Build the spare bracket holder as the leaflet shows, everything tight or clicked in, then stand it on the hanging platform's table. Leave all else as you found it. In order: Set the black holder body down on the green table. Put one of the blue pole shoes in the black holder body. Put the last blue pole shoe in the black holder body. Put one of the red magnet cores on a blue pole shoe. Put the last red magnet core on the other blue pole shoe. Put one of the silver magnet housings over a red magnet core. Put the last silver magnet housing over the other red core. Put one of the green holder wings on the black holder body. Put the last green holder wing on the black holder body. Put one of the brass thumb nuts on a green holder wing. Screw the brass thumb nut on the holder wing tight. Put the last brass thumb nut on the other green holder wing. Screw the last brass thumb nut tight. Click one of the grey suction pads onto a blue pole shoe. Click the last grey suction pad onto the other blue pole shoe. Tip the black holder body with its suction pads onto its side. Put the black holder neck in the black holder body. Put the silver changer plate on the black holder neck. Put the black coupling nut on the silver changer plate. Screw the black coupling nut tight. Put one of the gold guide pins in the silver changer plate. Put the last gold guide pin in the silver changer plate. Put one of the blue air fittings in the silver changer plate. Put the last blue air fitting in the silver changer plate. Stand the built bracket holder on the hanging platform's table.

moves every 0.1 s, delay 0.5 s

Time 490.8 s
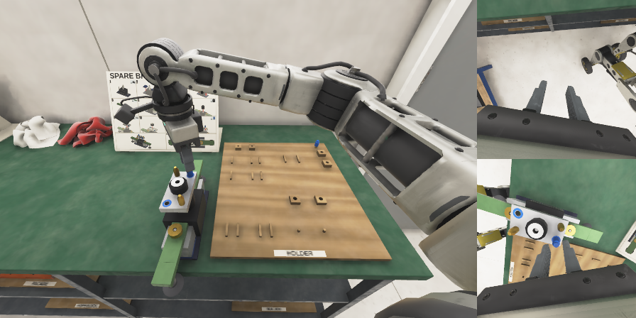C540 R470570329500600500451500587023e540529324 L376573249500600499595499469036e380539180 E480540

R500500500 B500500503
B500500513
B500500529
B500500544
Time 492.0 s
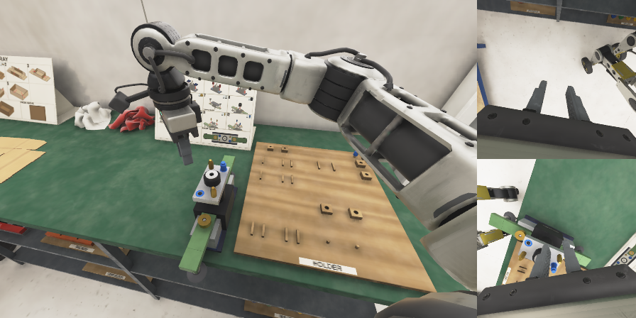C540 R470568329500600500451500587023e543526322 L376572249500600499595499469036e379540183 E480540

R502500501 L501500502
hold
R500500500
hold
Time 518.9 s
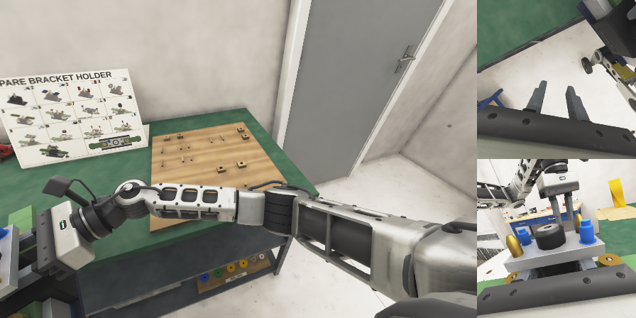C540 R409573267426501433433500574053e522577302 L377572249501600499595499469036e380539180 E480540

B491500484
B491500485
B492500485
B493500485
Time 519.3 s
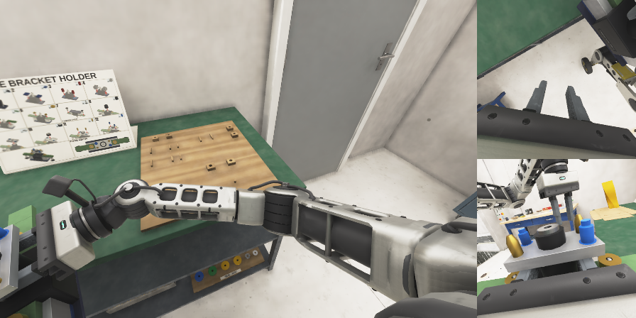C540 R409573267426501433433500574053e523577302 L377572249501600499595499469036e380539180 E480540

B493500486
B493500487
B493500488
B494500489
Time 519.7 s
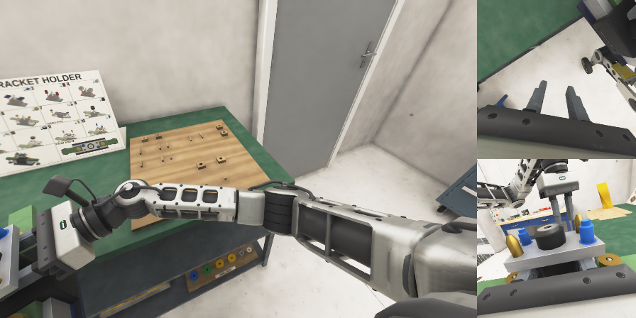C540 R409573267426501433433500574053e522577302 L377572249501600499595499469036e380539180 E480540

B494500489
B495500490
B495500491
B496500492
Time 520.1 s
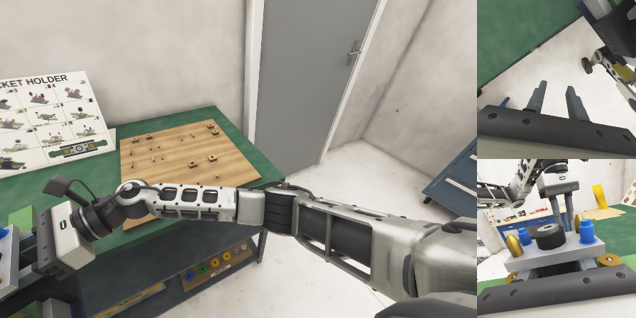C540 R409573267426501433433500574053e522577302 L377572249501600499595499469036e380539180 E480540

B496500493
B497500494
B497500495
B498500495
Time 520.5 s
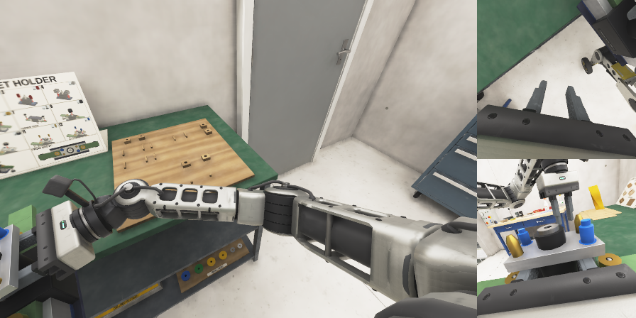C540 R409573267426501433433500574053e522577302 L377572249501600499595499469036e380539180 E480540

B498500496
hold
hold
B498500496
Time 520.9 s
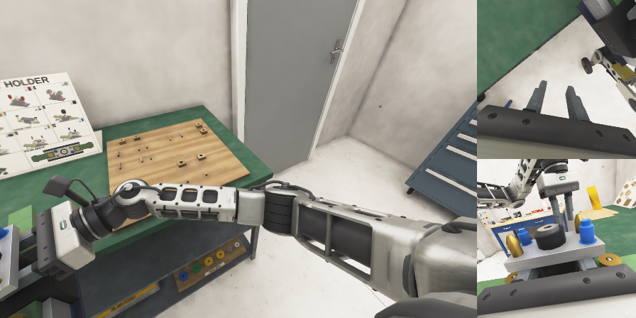C540 R409573267426501433433500574053e522577302 L377572249501600499595499469036e380539180 E480540

B492500485
B484501470
L503498499 B475501454
R502486499 B469501442
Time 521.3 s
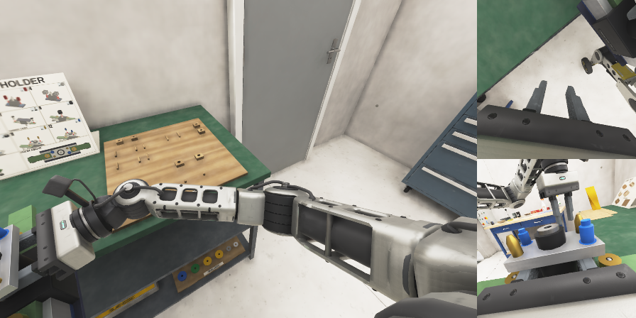C540 R409573267426501433433500574053e522577302 L377572249501600499595499469036e380539180 E480540

B465502436
R502486500 L502498500 B464502434
B466502436
B470502443
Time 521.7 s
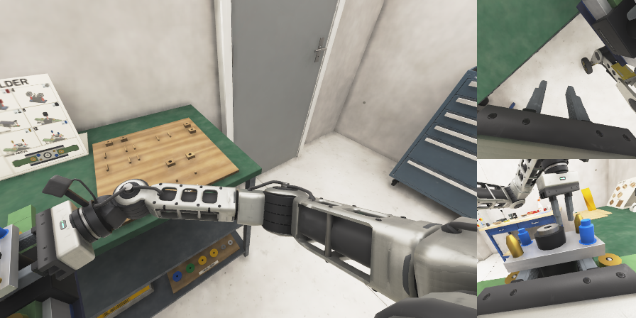C540 R409573267426501433433500574053e523577302 L377572249501600499595499469036e380539180 E480540

L501499499 B476502455
B484501469
R500486497 B493500486
L500499498 B499500495
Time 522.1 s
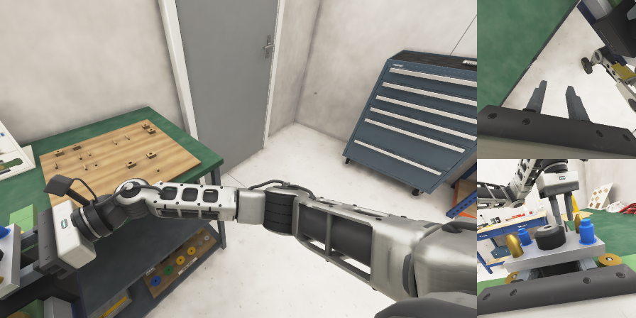C540 R409573268426502433433500574053e520577304 L377572249501600499595499469036e380539180 E480540

R499487498 B501500495
L501499499 B501500489
B500500482
B500500476
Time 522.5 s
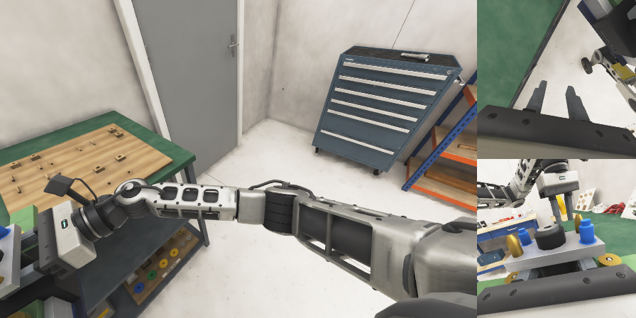C540 R409573268426502433433500574053e523577302 L377572249501600499595499469036e380539181 E480540

R502486500 B500500471
L502499500 B500500466
B500500461
B500500456
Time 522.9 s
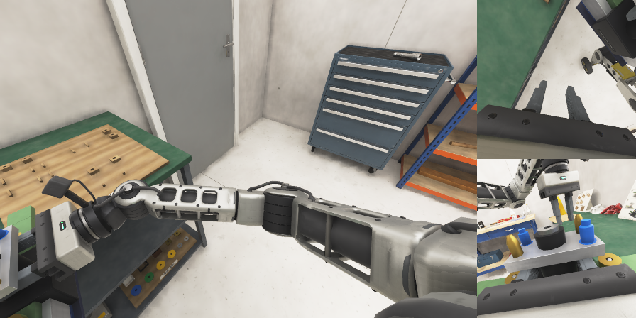C540 R409573267426501433433500574053e522577301 L377572249501600499595499469036e380539180 E480540

B500500452
B500500447
B500500443
R502486500 L502498500 B500500439
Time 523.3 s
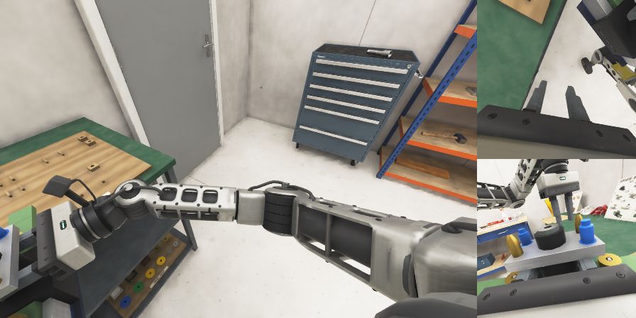C540 R409573267426501433433501574053e522577302 L377572249501600499595499469036e380539181 E480540

B500500435
B500500432
B500500429
B500500426
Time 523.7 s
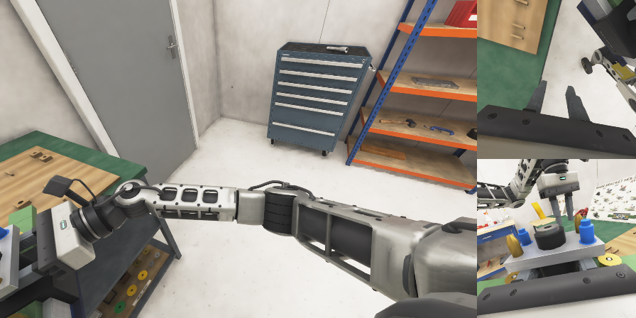C540 R409573268426501433433500574053e521577302 L377572249501600499595499469036e381539178 E480540

B500500423
B500499421
B500499420
B500500418
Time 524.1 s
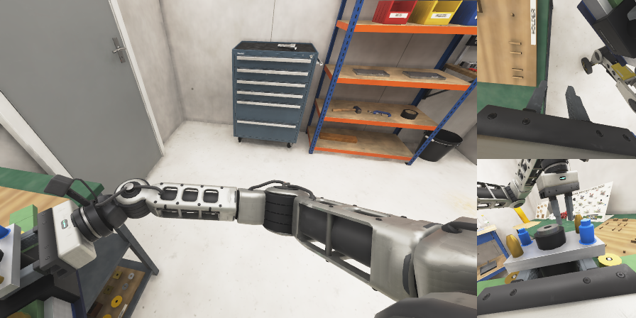C540 R409573268426502433433500574053e520577302 L377572249501600499595499469036e381539177 E480540

B500501417
B500500416
B500500416
B500500416
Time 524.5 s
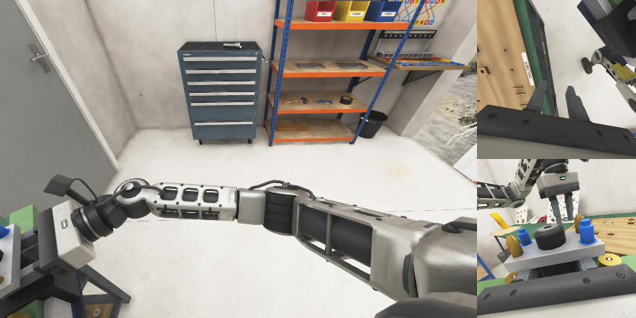C540 R409573268426502433433500574053e523577302 L377572249501600499595499469036e380539181 E480540

B500500416
B500500417
B500500418
B500500419
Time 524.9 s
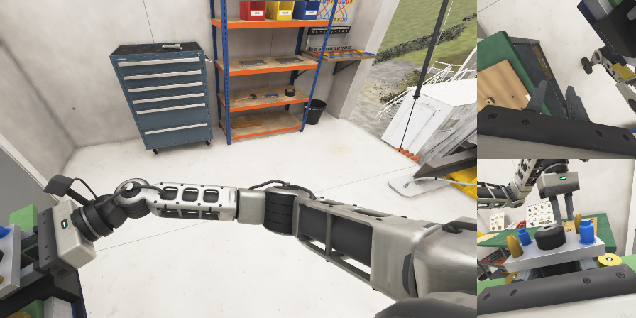C540 R409573268426501433433500574053e520577302 L377572249501600499595499469036e381539177 E480540

B500500421
B500500424
B500500426
B500500429
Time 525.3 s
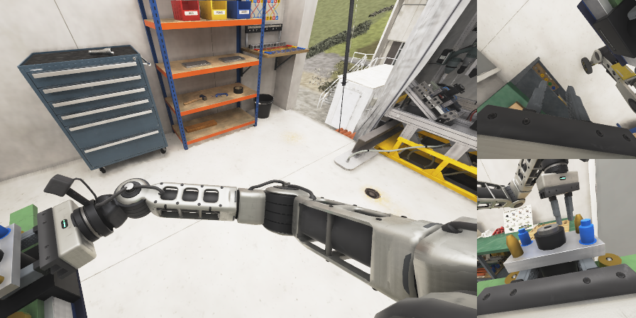C540 R409573268426502433433500574053e523577302 L377572249501600499595499469036e380539181 E480540

B500500432
B500500436
B500500439
B500500443
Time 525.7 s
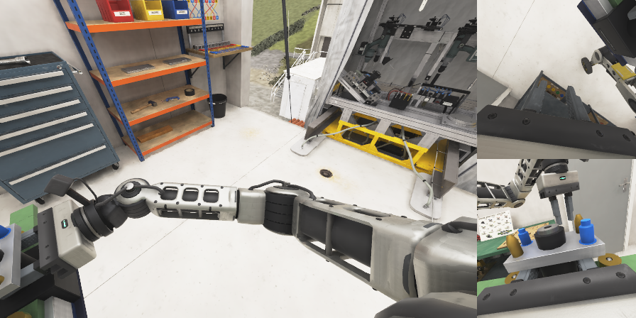C540 R410573268426502433433500574053e523577302 L377572249501600499595499469036e380539181 E480540

B500500447
R500486498 B500500452
B500500457
B500500462
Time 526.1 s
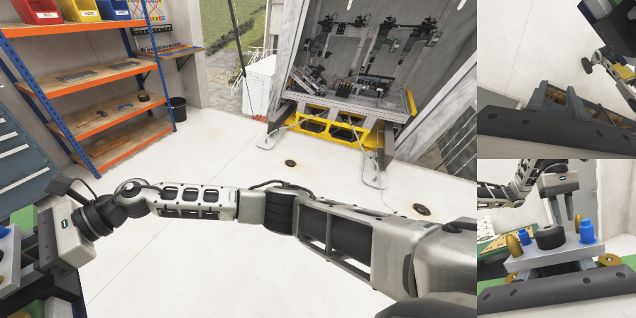C540 R410573268426502433433500574053e521577302 L377572249501600499595499469036e381539178 E480540

L501499498 B500500466
B500500471
B500500477
B500500483
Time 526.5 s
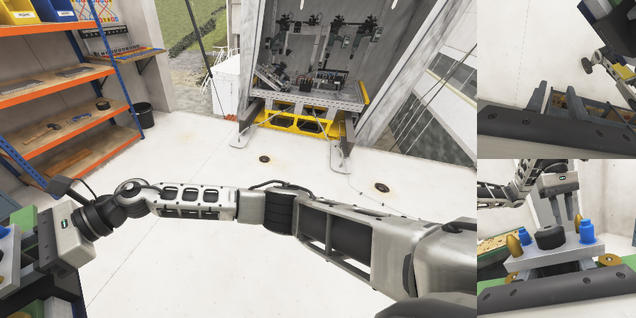C540 R409573268426502433433500574053e521577302 L377572249501600499595499469036e381539179 E480540

R500486497 L501498498 B500500488
B500500493
hold
hold
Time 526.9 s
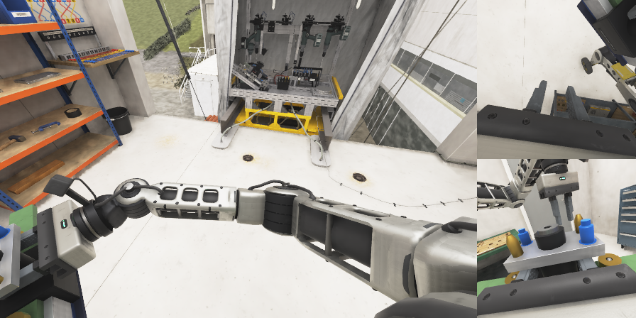C540 R409573268426502433433500574053e523577302 L377572249501600499595499469036e380539180 E480540

R502493499500500500500 B500500499
B500500492
B500500478
R501485501 B500500461
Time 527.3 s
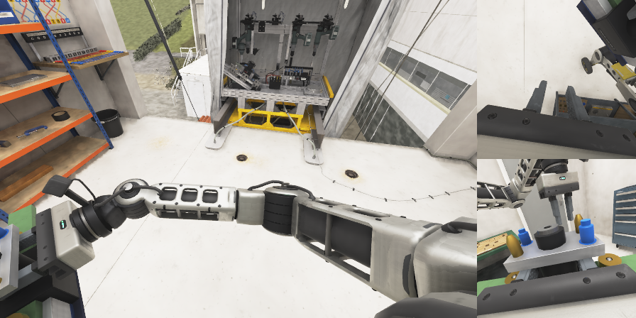C540 R409573267426501433433500574053e522577302 L377572249501600499595499469036e380539180 E480540

L502498501 B500500447
R502487502 B500500439
B500500434
L502499499 B500500434
B500500439
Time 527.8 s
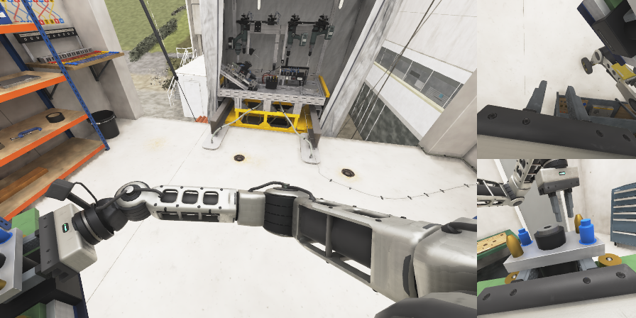C540 R409574267426502433433501574053e523577302 L377572249501600499595499469036e380539181 E480540

B500500449
B500500462
B500500478
R500485497 L501498498
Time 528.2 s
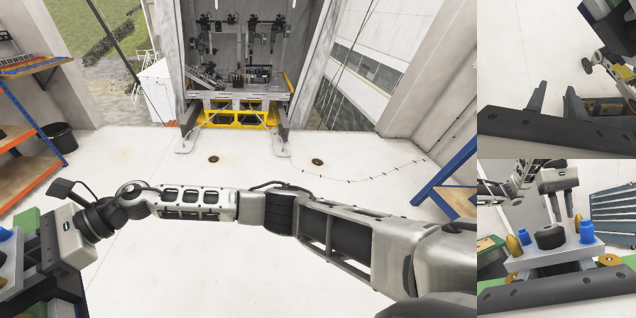C540 R410575268426503433433501574053e525577301 L377572249501600499595499469036e379539184 E480540

R499485496 L501499497 B502500500
B506500501
B510500499
B514500499
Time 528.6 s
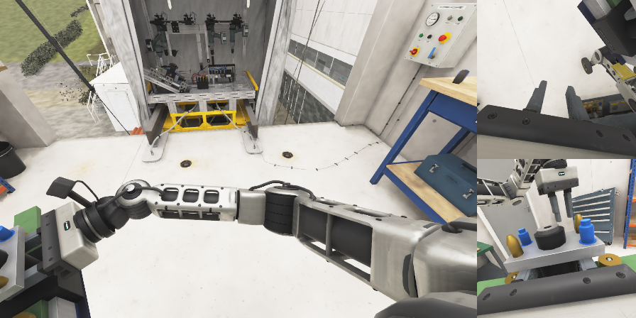C540 R410575268426503433433501574053e523577302 L377572249501600499595499469036e380539180 E480540

B517500499
B520500498
B523500498
B526500498
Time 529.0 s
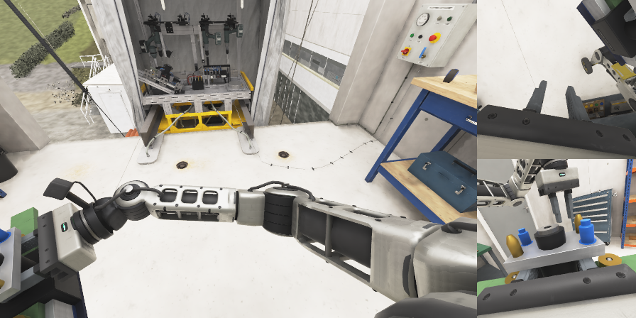C540 R409574267426502433433501574053e522577302 L377572249501600499595499469036e380539180 E480540

R501487500 B529500498
B533500498
B536500498
B539500498
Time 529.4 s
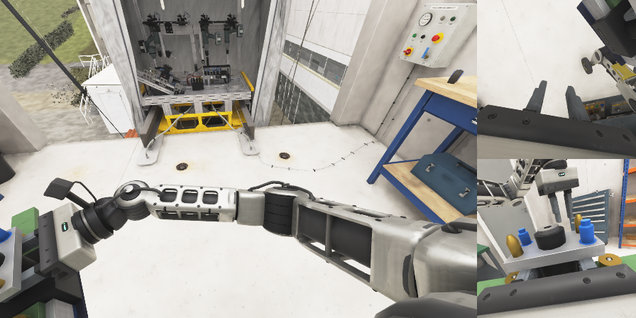C540 R409574267426503433433501574053e522577302 L377572249501600499595499469036e380539180 E480540

B542500497
B545500497
B547500497
B550500497
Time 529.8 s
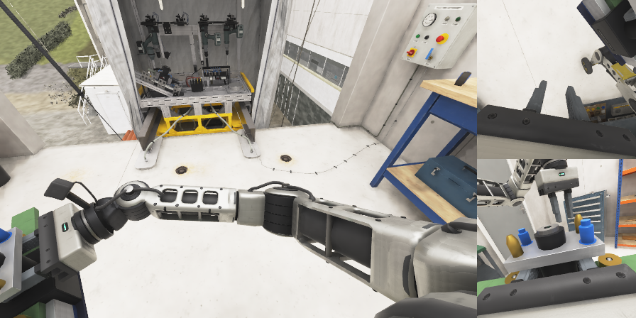C540 R409575267426503433433501574053e522577304 L377572249501600499595499469036e379539182 E480540

B553499497
B555499497
B557500496
B559500496
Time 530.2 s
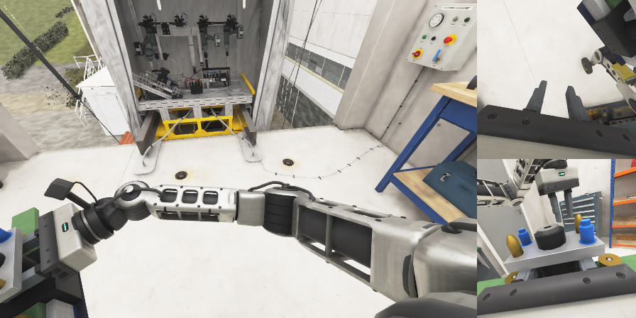C540 R409575267426503433433501574053e522577304 L377572249501600499595499469036e379539183 E480540

B562500496
R501486500 B564500496
B565500496
B567500496
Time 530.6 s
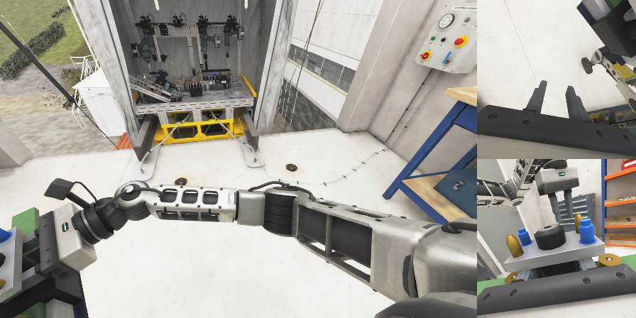C540 R409575267426503433433501574053e522577302 L377572249501600499595499469036e380539180 E480540

B569500496
B570499495
B571499495
L502498499 B572500495
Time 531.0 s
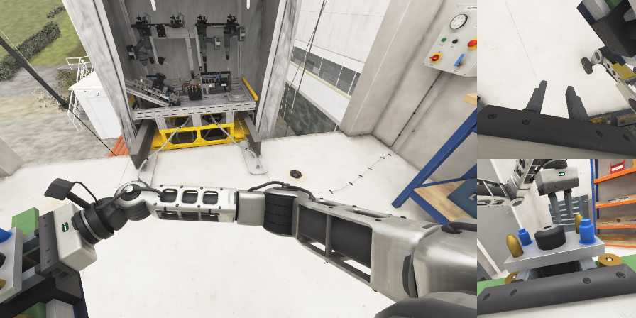C540 R409575267426503433433501574053e523577302 L377572249501600499595499469036e380539180 E480540

B573500496
B573500496
B574500495
B575499495
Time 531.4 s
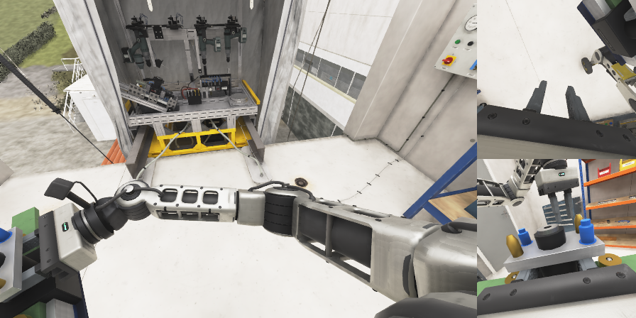C540 R409575268426503433433501574053e523577302 L377572249501600499595499469036e380539180 E480540

B575499495
B575500495
B575500495
B574500496
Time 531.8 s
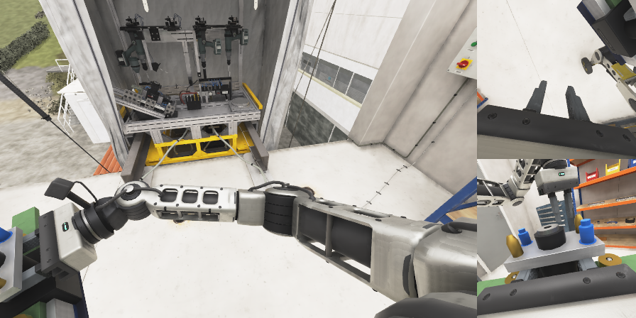C540 R409575267426503433433501574053e521577306 L377572249501600499595499469036e379539184 E480540

B574500496
B574500495
B573499495
B572499495
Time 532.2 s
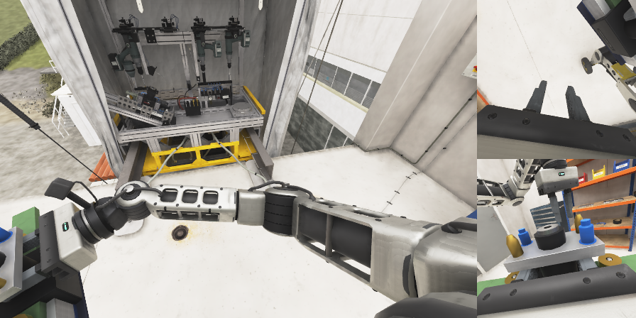C540 R409575267426503433433501574053e523577302 L377572249501600499595499469036e380539180 E480540

B571500496
B570500496
B569500496
B567500496
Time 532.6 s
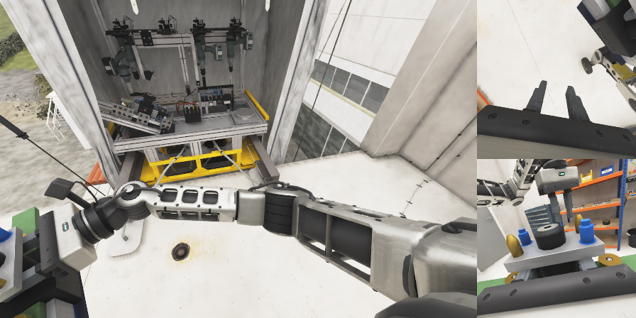C540 R409575267426503433433501574053e522577305 L377572249501600499595499469036e379539184 E480540

B565500496
B563499496
B562499496
B560500496
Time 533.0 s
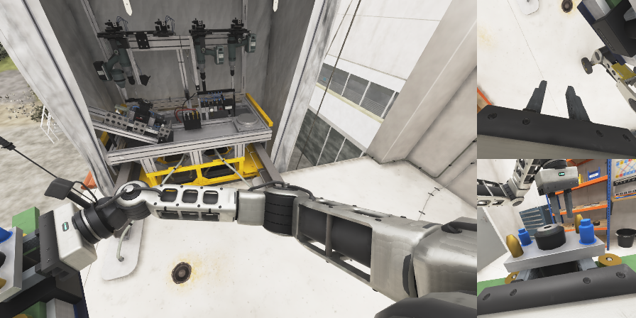C540 R409575267426503433433501574053e523577302 L377572249501600499595499469036e380539180 E480540

B558500496
B555500496
B552500497
B550500497
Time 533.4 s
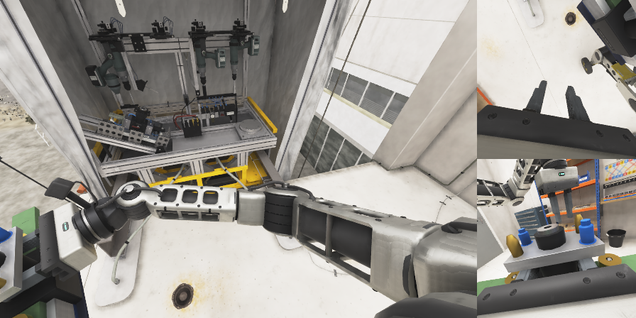C540 R409575267426503433433501574053e523577302 L377572249501600499595499469036e380539180 E480540

B548500497
B545500497
B542500497
B539500497
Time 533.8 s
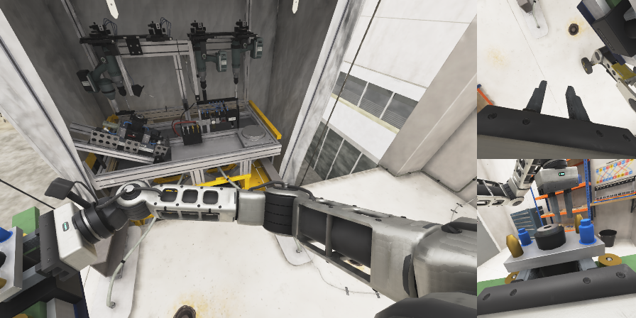C540 R409575268426503433433501574053e522577304 L377572249501600499595499469036e379539183 E480540

B536500498
B533500498
B530500498
B526500498
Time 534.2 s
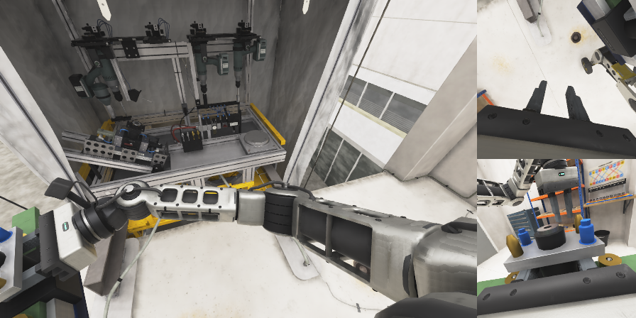C540 R409575268426503433433501574053e523577302 L377572249501600499595499469036e380539180 E480540

B523500499
B520500499
B517500499
B513500499
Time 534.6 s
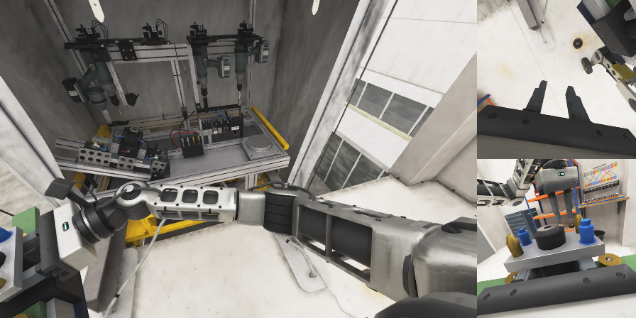C540 R409575268426503433433501574053e523577302 L377572249501600499595499469036e380539180 E480540

B510500499
B506500500
hold
B504500500
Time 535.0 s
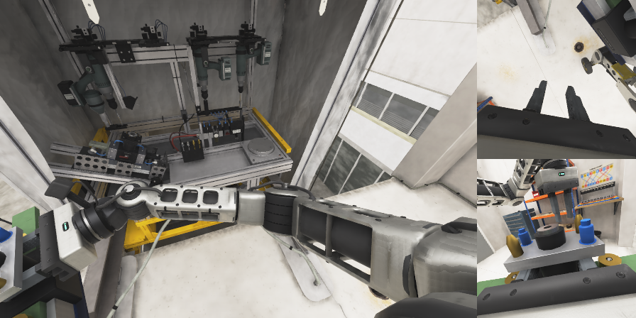C540 R409575268426503433433501574053e523577302 L377572249501600499595499469036e380539180 E480540

B512500500
B522500500
B532499500
B541499500
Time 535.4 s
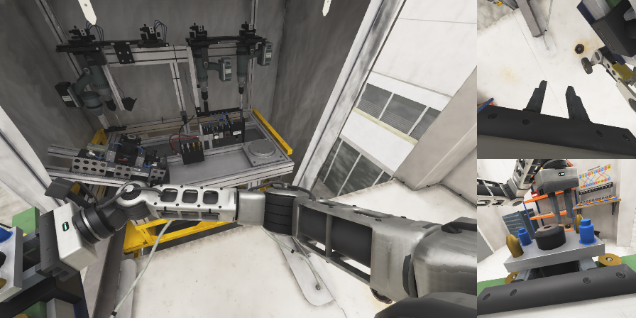C540 R409575268426503433433501574053e523577302 L377572249501600499595499469036e380539180 E480540

B548500500
B554501499
B560500500
B564500500
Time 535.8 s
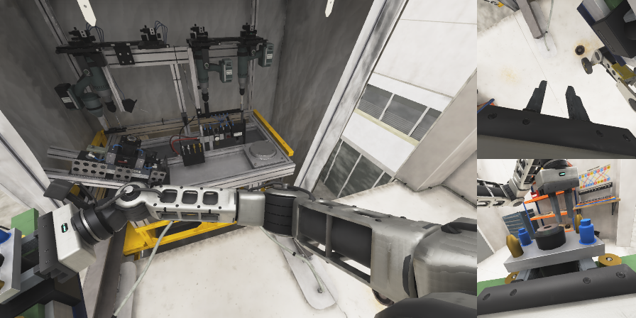C540 R409575267426503433433501574053e522577304 L377572249501600499595499469036e379539182 E480540

B566500500
B566500500
B566500500
B564500500
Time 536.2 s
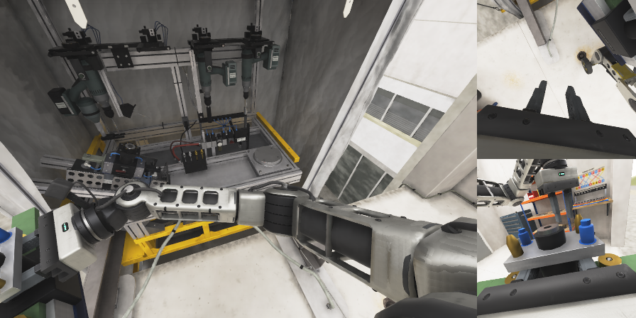C540 R409575267426503433433501574053e521577305 L377572249501600499595499469036e379539184 E480540

B561500500
B556500500
B550500500
B543500500
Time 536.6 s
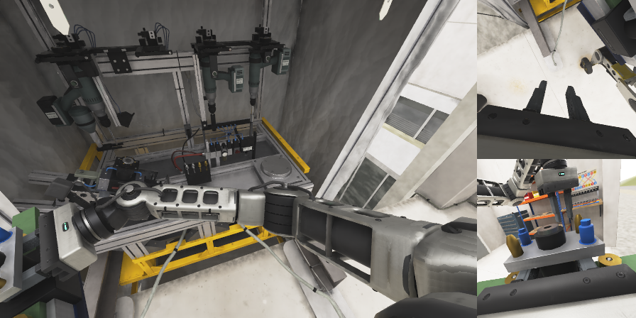C540 R409575268426503433433501574053e521577305 L377572249501600499595499469036e379539184 E480540

B535500500
B526500500
B517500500
hold
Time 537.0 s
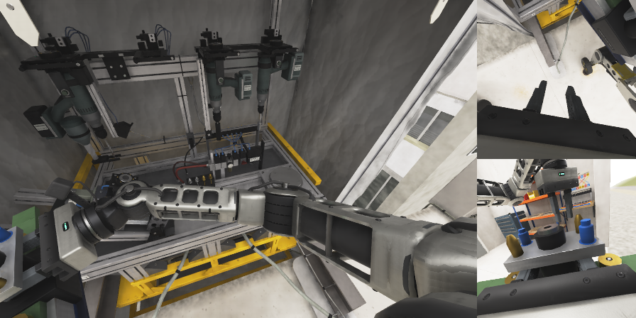C540 R409575268426503433433501574053e523577301 L377572249501600499595499469036e380539180 E480540

hold
hold
hold
hold
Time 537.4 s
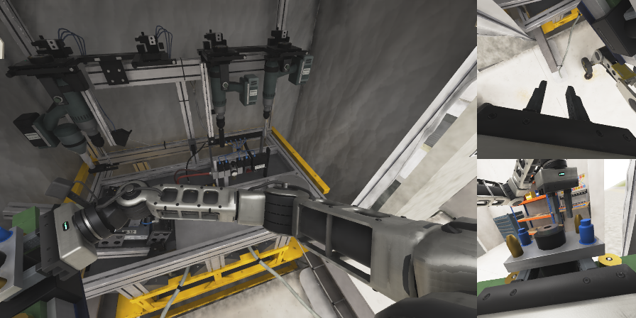C540 R409575268426503433433501574053e523577301 L377572249501600499595499469036e380539180 E480540

hold
hold
R506492511500505500500
R512492524500511500500
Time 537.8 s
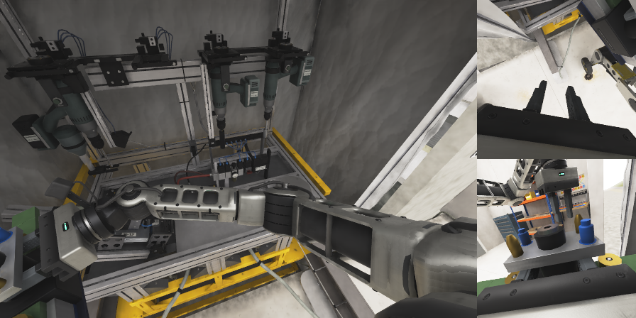C540 R409575267426503433433501574053e523577302 L377572249501600499595499469036e380539180 E480540

R519490542501517501500
R523483553500520502500
R525483559500523502500
R526483559501524503500
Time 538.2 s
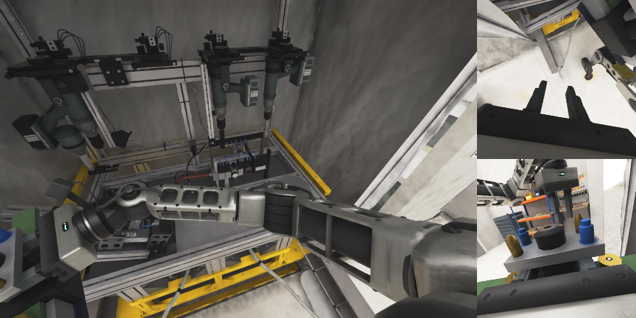C540 R410575269424503435435501576053e524577302 L377572249501600499595499469036e380539180 E480540

R527483559501524503500
R528484559501524503500
R531485559501524503500
R533486558502525503500e529475511
